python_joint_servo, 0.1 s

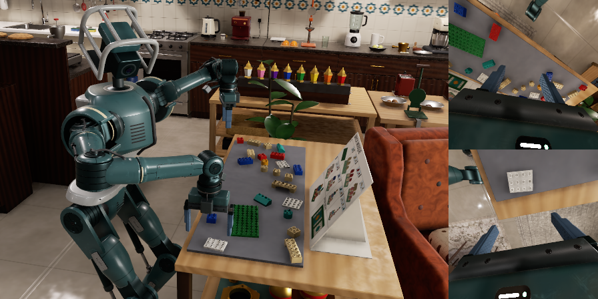R joints 100 56 -103 102 -85 84 -53, 462 -275 120, 0 0 -100, 99 14 0, 110. L joints 115 55 -88 118 -66 103 -88, 361 213 277, 0 0 -100, -44 90 0, 72. Torso joints 372. Base. Camera 790 -1253 811, -26 88 -39, 95 30 3
right.servo_j([1.753, 0.976, -1.804, 1.786, -1.489, 1.465, -0.921])
right.gripper.move(0.110)
left.servo_j([2.013, 0.960, -1.535, 2.058, -1.156, 1.792, -1.538])
left.gripper.move(0.072)
torso.move(0.372)
base.move(0.000, 0.000, 0.000)

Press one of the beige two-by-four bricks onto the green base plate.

left.servo_j([1.985, 1.116, -1.545, 2.059, -1.213, 1.835, -1.582])
